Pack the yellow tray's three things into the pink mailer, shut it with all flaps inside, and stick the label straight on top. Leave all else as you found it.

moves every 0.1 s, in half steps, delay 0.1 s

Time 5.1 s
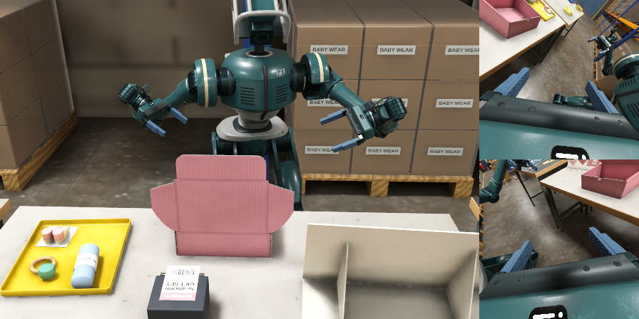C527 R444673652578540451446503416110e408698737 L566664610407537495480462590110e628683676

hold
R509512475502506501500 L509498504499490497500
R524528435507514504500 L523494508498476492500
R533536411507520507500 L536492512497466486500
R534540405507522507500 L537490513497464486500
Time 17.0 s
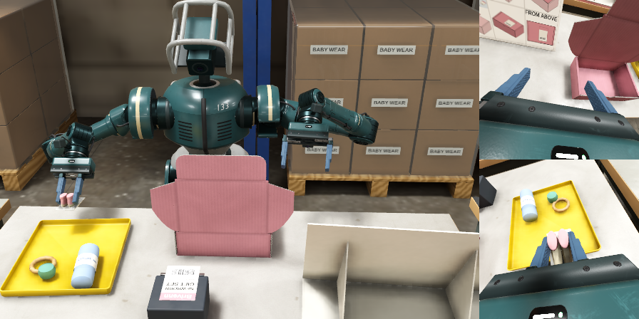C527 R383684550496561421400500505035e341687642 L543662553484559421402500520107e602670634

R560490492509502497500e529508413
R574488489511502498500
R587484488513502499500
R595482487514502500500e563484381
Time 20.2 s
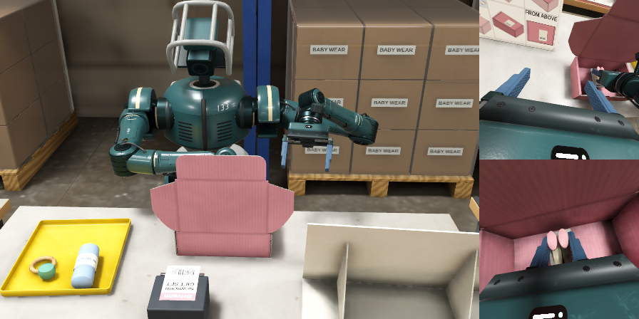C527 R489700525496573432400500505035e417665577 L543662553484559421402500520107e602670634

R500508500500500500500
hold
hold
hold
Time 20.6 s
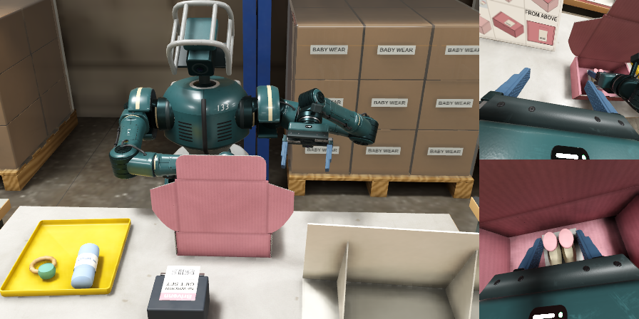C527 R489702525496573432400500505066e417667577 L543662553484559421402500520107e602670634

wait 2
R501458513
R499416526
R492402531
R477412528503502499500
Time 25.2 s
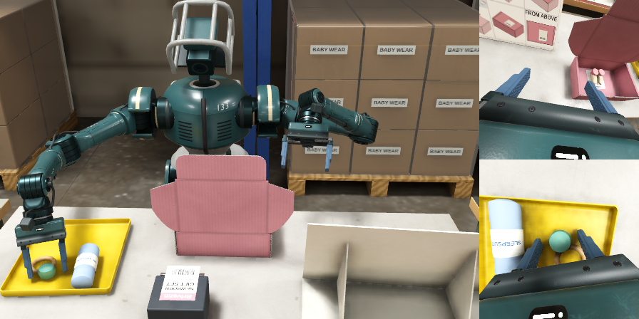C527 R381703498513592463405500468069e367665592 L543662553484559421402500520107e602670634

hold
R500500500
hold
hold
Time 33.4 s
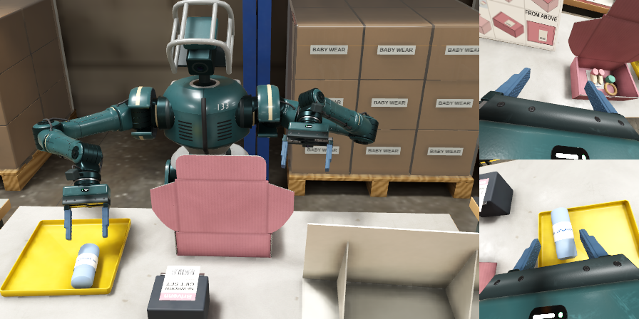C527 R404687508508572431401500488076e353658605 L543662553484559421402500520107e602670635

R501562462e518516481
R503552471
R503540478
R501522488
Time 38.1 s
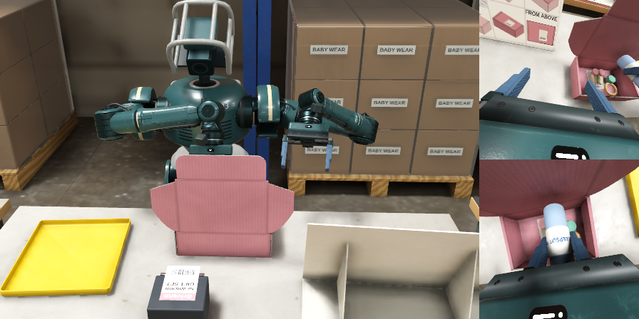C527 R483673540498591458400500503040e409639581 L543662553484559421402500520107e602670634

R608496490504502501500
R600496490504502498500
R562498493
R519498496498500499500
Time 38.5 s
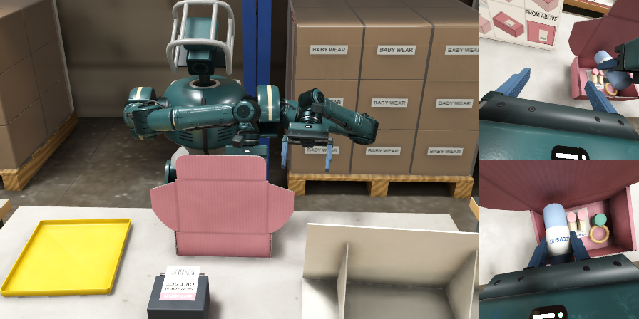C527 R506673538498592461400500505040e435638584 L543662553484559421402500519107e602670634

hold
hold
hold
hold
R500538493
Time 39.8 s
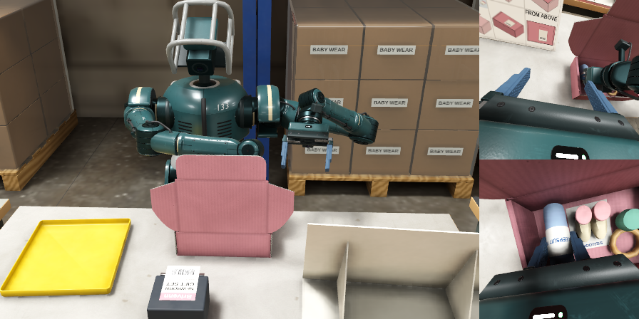C527 R506700534498592461400500504041e436653581 L543662553484559421402500520107e602670635

hold
hold
hold
hold
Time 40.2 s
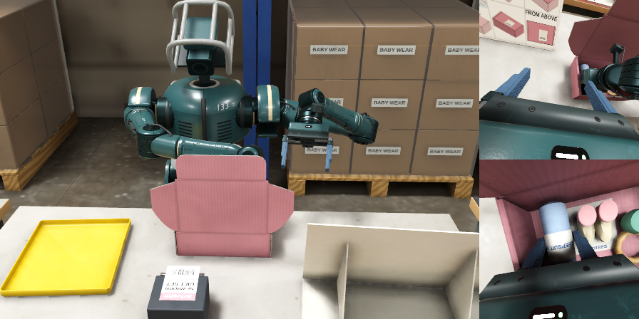C527 R506703534498592461400500504055e436653581 L543662553484559421402500520107e602670635

R500458507
R500418514
R496400517498500499500
R487406513498500499510
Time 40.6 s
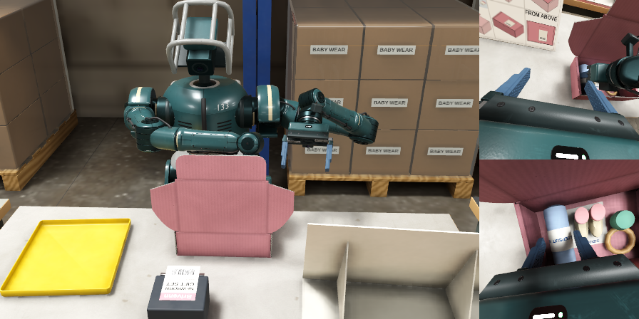C527 R506688536498592461400500504055e435646582 L543662553484559421402500520107e602670635

R466416501494494498500
R444428494489488498517 L496498495
R430436490487484498500 L473488475506504499500
R425442486484484499512 L452476453514508497500
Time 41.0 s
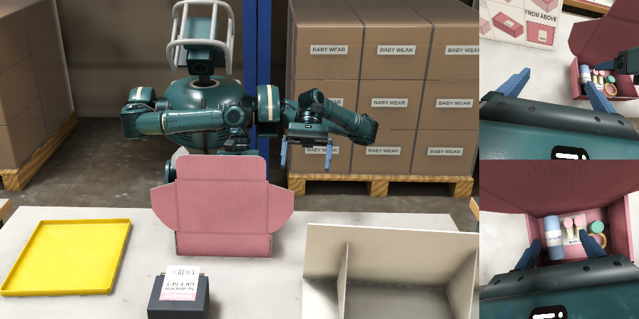C527 R497673536502589455400501498076e427639581 L542662552484559421402500520107e602670634

R422446484485484497500 L439470443517510497500
R422444487487484498511 L437470443515512496500
R422444487486484500500 L437470443515512496500
R423444485484484499511 L439470443515510496500
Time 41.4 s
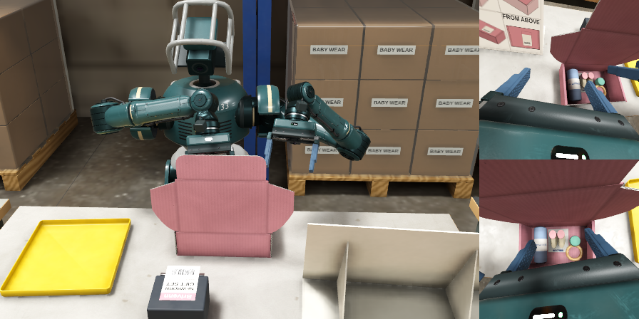C527 R480661533509583446401502485096e406635582 L528655540479569430404500528107e588671608

R423446485485484497500 L438468445515510496500
R430448487487486498500 L443470448512510496500
R457468493493492500500 L466482468507506497500
R487488498
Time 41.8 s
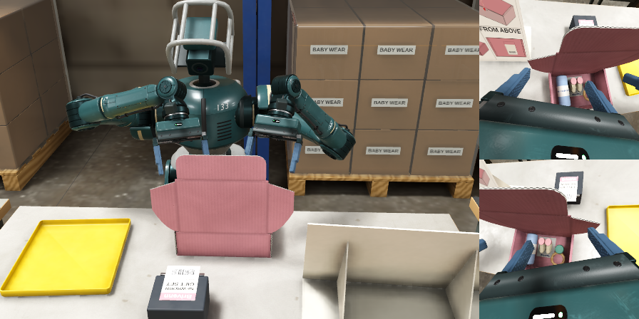C527 R464649530517577438403501474106e389634586 L515649528477577440406500535107e572662592

L503500499
R500502500500500500500
hold
hold
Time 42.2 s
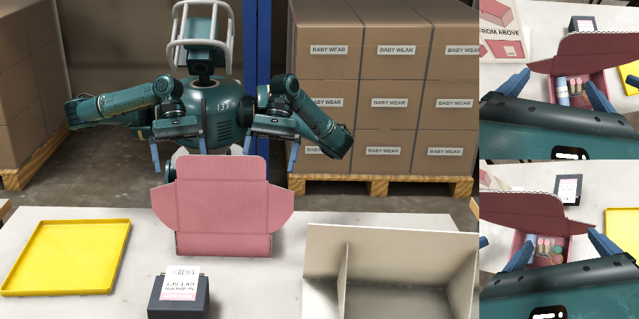C527 R463649530517577438404501474106e387634587 L515649528477577440407500535107e571660591

hold
hold
R498504463 L494506458
R498512431499502502500 L490516421502502501500
R498532438 L491536431
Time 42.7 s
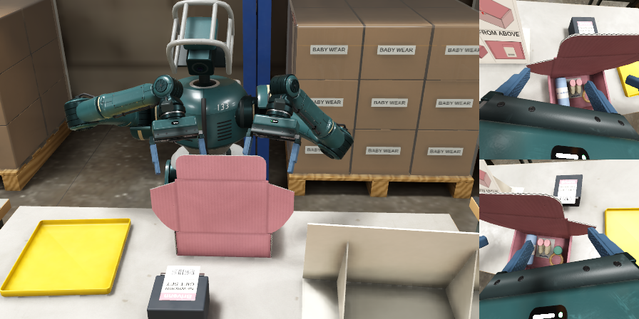C527 R463649528517577438404500474106e388634587 L515649525477576439406500535107e569660590

R499544468500502500500 L497544465500498500500
R501532491498512499500 L499532490498486499500
R501516503498526499500 L498518503498474499497
R503506514500532500500 L497506512500468500500
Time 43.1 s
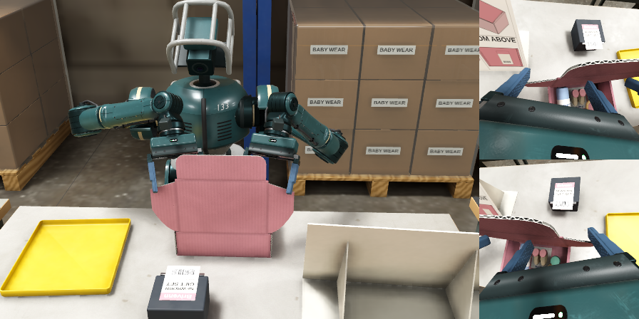C527 R463656519514577437402500478106e390638584 L513657515479577440405500532107e566663588

R504504515500534500492 L498504513502466501491
R507504514500536500500 L497502512502464501500
R509502516501536498483 L493502514502464501488e482486491
R511502517504530498500 L492502516504468501500e489472495
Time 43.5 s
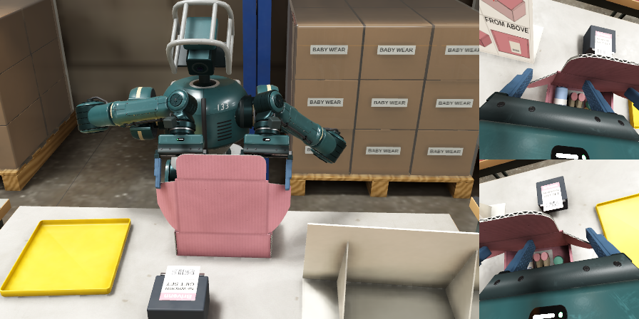C527 R463657522495576436400499507095e399634583 L513657518498577436400500504094e563661587

R513502516507522497482 L487502516509478501483e492466497
R508502513511512498500 L491502513511488502500e496472499
R505502511514502497480 L495502511513498502480e496480499
R500500507515496496500 L500502507515506503500e499480502
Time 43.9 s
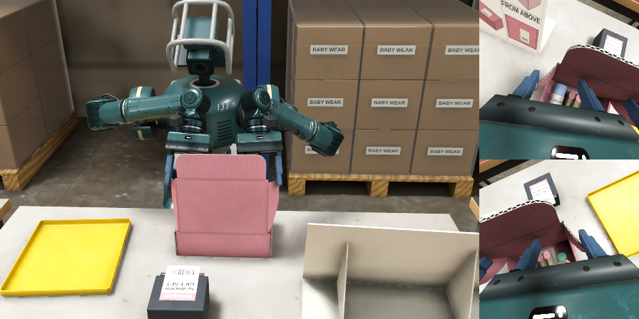C527 R465657525487579441402499521073e404633583 L512657521506580440400500490073e562656586

R498500506515492496481 L501500506515510503480
R494500506514490497500 L506500506513510502500e503488502
R494500506514490497481 L504500505513510502481e503484502
R494502506514494497500 L507502504513506502500
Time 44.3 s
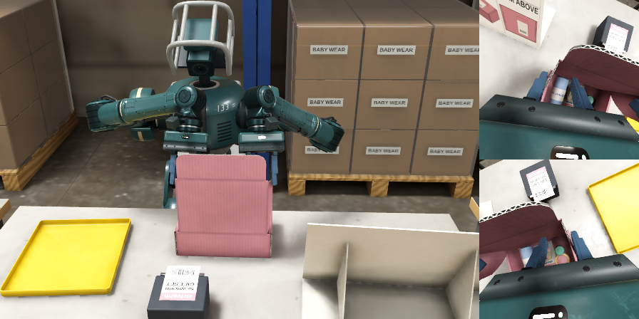C527 R464657526492586450401500515041e402633583 L513658523502586450400500496041e563651587

R492504504513496499480 L508502503513504502481e499484502
R493502503513498499500 L508502503514502500500e498478503
R493502503514500497484 L508502503514500500484e496480502
R492502502514500497500 L508502503514500500500e494482501
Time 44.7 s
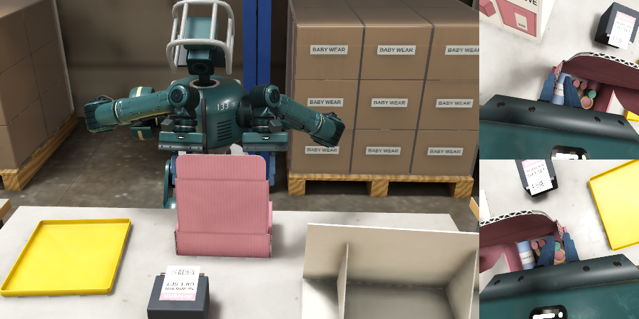C527 R462658527495591458401500512017e402634583 L515658523500591458400500499017e563649588

R492504502513500499500 L507502500513500502500e496484502
L504502501507500500497
L503500499
R498502499 L503500499500498500504
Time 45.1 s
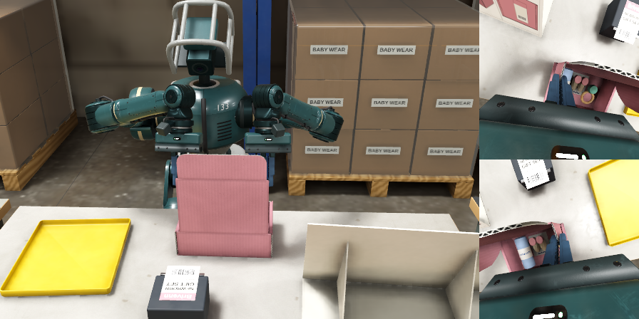C527 R461658528496594465401500511004e403634583 L516659524500594466400500500002e562645588

L503500499502498501495
hold
L500500500500500500500
hold
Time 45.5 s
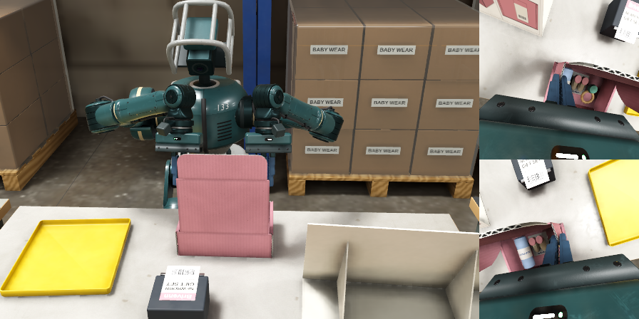C527 R461658528496594465401500511005e403634583 L516659524500594466400500500002e562645588

hold
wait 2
R498502499502502501500
hold
hold
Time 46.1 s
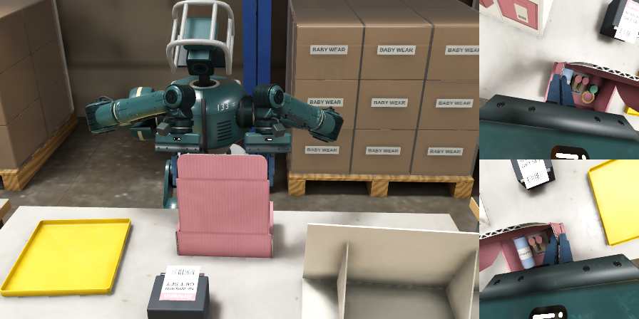C527 R461658528496594466401500512005e403634583 L516659524500594466400500500002e562645588

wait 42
R498508513484502502500 L504506512483496501500e537502520
R499516531470502502500 L506512528466496501500e568512538
R501520539464500500500 L506516538461498501500
R501522539463500502500 L506518535461498501500
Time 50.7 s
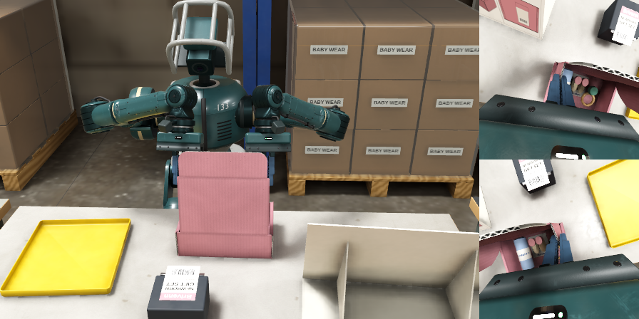C527 R461660532495588452401501512005e395635584 L516660528499587452400499499002e573648594

R499526538465500503500 L504520534463498502500
R500528536465500503500 L506522535463496502500
R501530534466502501500 L505526532463496502500
R501532534466502501500 L504528529463498502500
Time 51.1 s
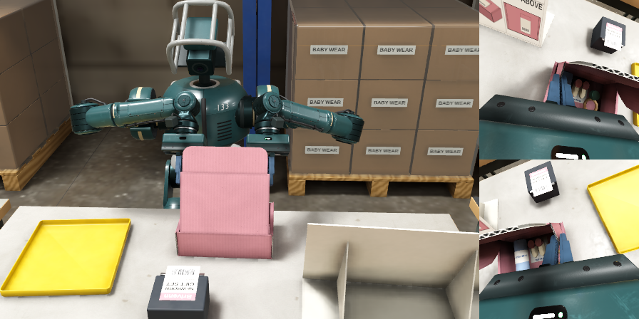C527 R462664539494572431401503511005e390636585 L517665534498572431400497499002e581653600

R501534532465502503500 L504530527464498500500
R498538528463502502500e511504495 L505534525461498501500
R498540525463500502500e523488498 L507536522461498501500
R498536521467500502500e533476501 L507532519467498499500
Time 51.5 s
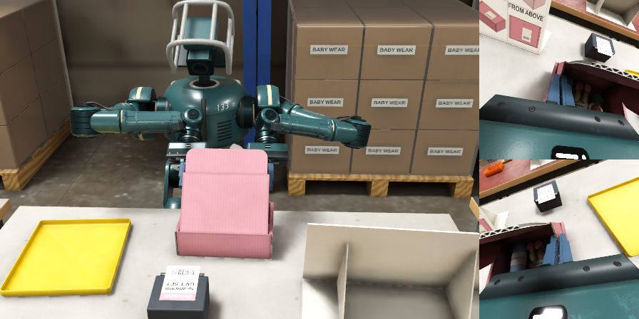C527 R462671545493546411401505510004e392637584 L517672541497546411400495501002e591664610

Re519474503
R496502502504502501500e502476508 L504498498504496501500
R495484489523502498500e484478513 L504480486522496500500
R495472482534502499495 L504470479533496501500
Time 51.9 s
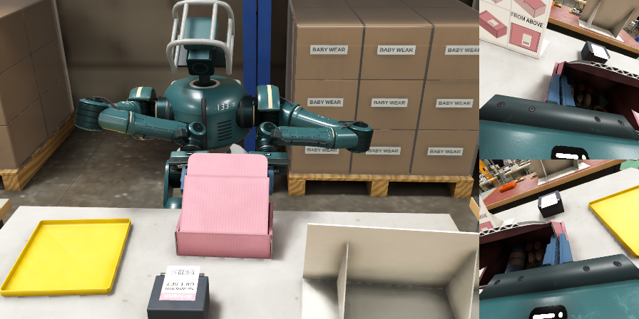C527 R462674547493537407401505510004e395633585 L517675543496537407400495502002e591665611

R495468475539502499500 L503464473537496498500
R497470476537502498500 L504468476534496499500
R494480484524502497500 L506480484522496500500
hold
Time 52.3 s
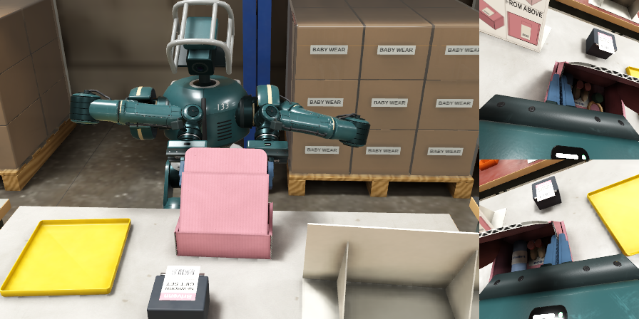C527 R462668543493560420401503511002e390630587 L517668538497561421400496501002e586658605

L507498497
hold
hold
R496498502500502500512 L507496500497496501513
R496494507500502500524 L507492507497496501523
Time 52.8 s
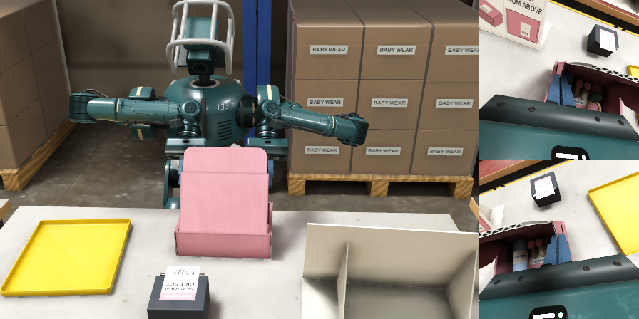C527 R462667542494563423401503510002e390629588 L516667538497564423400497501002e585657604

R498476532 L503470535
R497464555498498499518 L496450560497500498527
R491476547502486501500 L488444562496506492500e501464506
R484502521506474502506 L478448548496514488524e493460500
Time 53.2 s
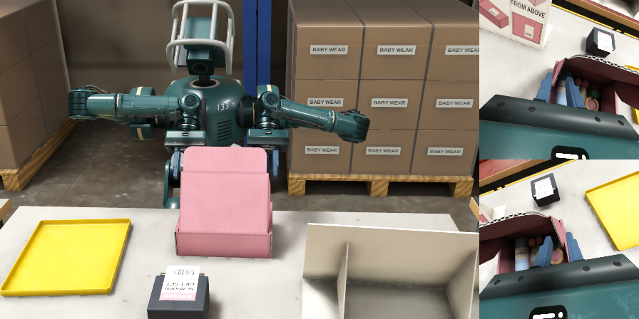C527 R461662549494562422401503510031e389627589 L517661545498562422400497500031e586654605

R476520503509466504500 L470448538497518483500
R473528501509464504506 L471448533497518483521
R473528501508464503500 L469450525497518483500
R472528498508464503506 L465452513495518482517
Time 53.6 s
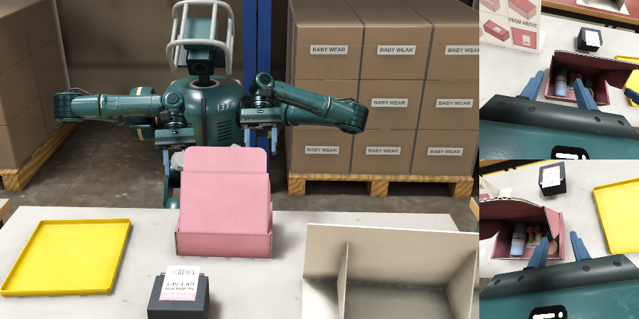C527 R456666551512567427401501484043e371634595 L511648555495560420401509514068e582644603

R473528497509464504500 L453448491494522479500
R474530495508464506506 L442442468496524478513
R479530491507466504500e457528529 L435444450496524478500
R483528489506466502508 L433448438494524477512
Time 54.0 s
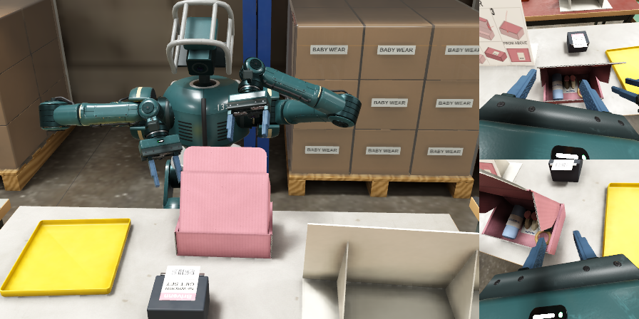C527 R450672550529572437409499458055e360642602 L500636551491558419408526529091e571636597

R487524487503468492500 L436450433494524477500
R491518484498472482508 L437456432493524478510
R497518483494474477500 L449488432494520484500
R501518481491476474507 L466520439495514489500
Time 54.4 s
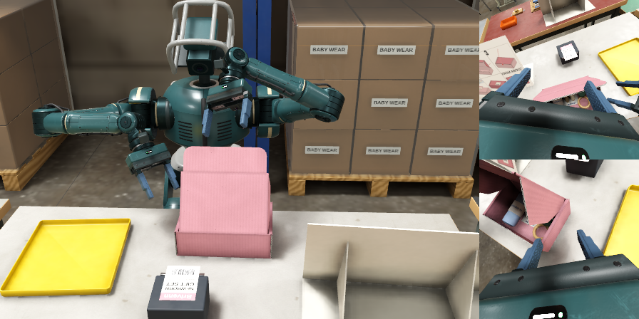C527 R448677547548569446422506438071e352651608 L486627537486556419420542543110e559631591

R503516478491476474500 L485524461
R503514478492476476508
R502514475492476476500
R504518472491476474508
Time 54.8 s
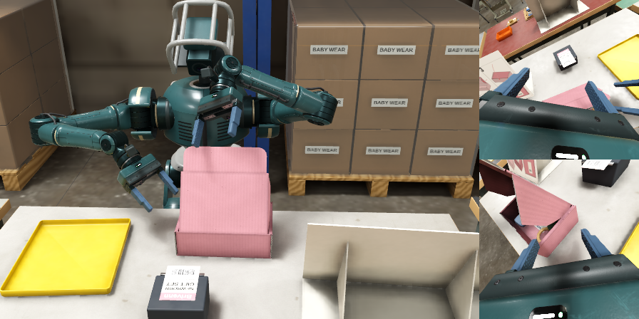C527 R448680543567557452435515426086e349657612 L482630531484556419423545546110e557633590

R504518472491476474500 L501500498500500500500
R505516474492474476508
R505516474491474477500 L500500500
R507516476491476477508
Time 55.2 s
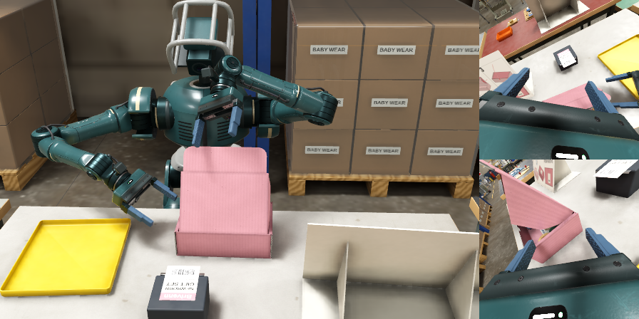C527 R449684536586537466456521413102e351671610 L483630531484556419423545546110e557633590

R507516476491476474500
R504514479492476476500
R502510487496486485500
R501502496
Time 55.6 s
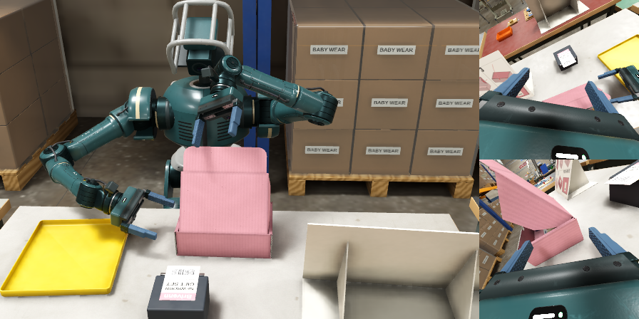C527 R450687532596520479475522406110e356682607 L483630531484556419423545546110e557633590

hold
hold
hold
R523500506497508501500 L500502500500502500500
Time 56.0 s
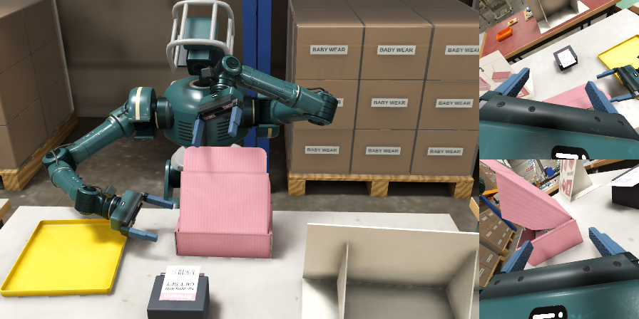C527 R450687531596518480477522405110e357683606 L483630531484556419423545546110e557633590

R544498510496516499500
R553498511496518499500 L502504501500502500500
R546498507497516501500 L503504502501504498500
R529498493 L503506502
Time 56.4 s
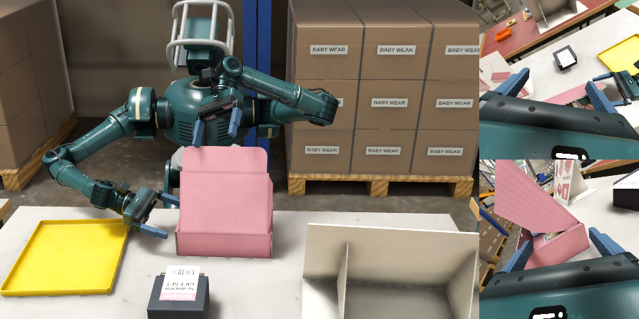C527 R459687533594517470466519408110e357683606 L483631531483556419424545547110e558633590

R510498478500496500500 L502510504
R508502481500488500500 L503516507
R518502495497482501500 L504522512
R521500504497480501500 L502530523
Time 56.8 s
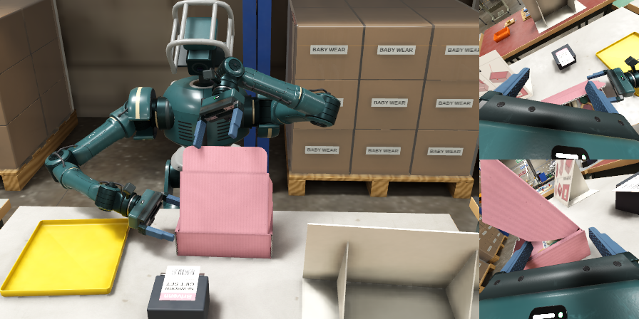C527 R462687530595517473470519406110e360683602 L483632532482556419425545548109e559634590

R517502507500480500500 L502534533
R509502504500488500500 L502542533
R506500502 L502546533
R502500501500498500500 L501548532
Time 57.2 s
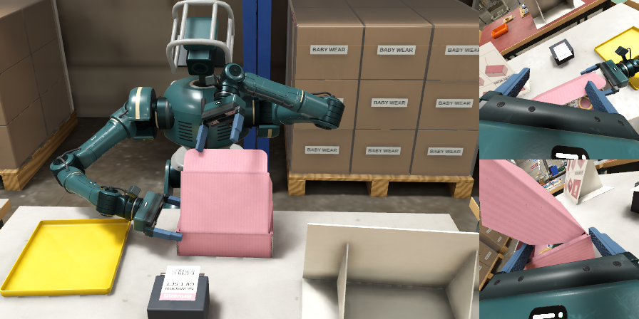C527 R465687531597517484481517403110e365685599 L484639539482556419424545548109e563637591

R502500501 L501550527
L501554520
L501556510501500498500e512518501
L499556497
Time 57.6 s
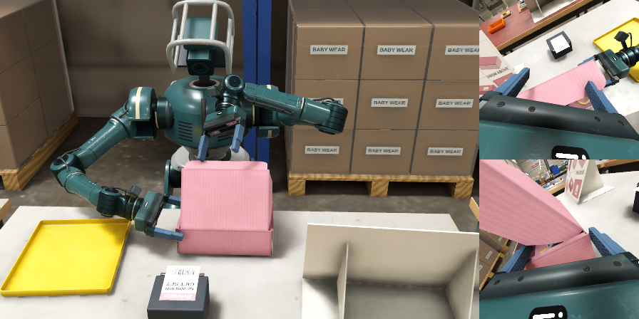C527 R466687531597517485482518403110e366685599 L484649544482555419424545548109e565641591

L499554487502498501500
L503552478504494508500
R498500499500498500500 L503542473504490512500
R496500499502488501500 L503528478502490511500
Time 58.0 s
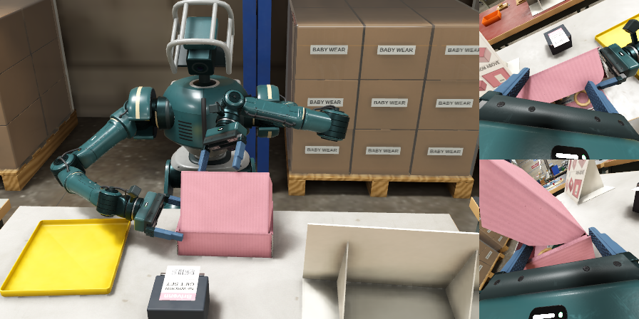C527 R466687531597517485482518403110e366685599 L484659541482556419421540546110e567646590

R490500501504474501500 L504522483
R487500498506466502500 L504522483507498504500
R487500498506466502500 L504524486
R487500501504472501500 L502530494
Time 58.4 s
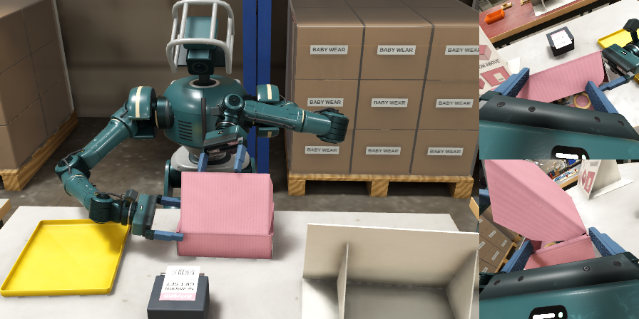C527 R463686531598518505501520402110e371685595 L485659539483554417418539543110e567648590

R490500501504478501500 L502540501
L503558509
R499502502502496501500 L503574517
R500502500 L502580516
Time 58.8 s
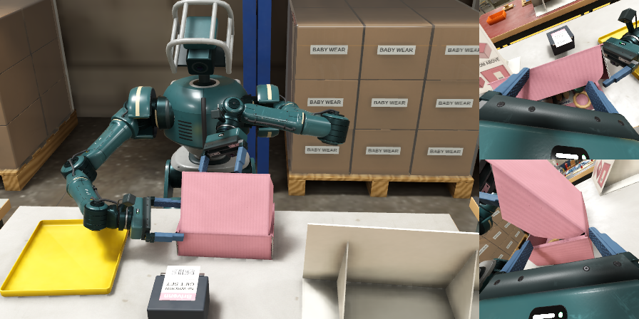C527 R461686531597518518514522403110e377683590 L485664542484553417418540542110e568649590

L499562516
L500562514508500506500
L501554513507498507500
L503546514508496510500
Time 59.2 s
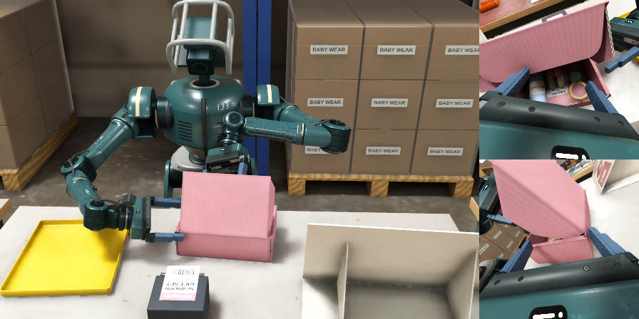C527 R461686531597518518514522403110e377683590 L485676545483554418417538542110e569656590

L504538512507494512500e507520504
L502520508e505508503
Le502502501
hold
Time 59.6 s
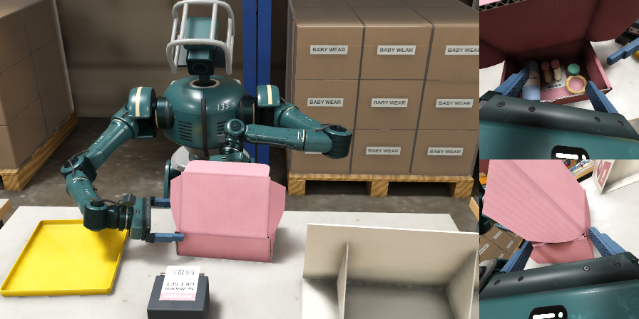C527 R461686531597518518514522403110e377683590 L486682548482556419414532541110e570660591

hold
hold
R469496499498506506491 L537484503502508504488
R442492497496512509478e448478523 L572470504506514506475
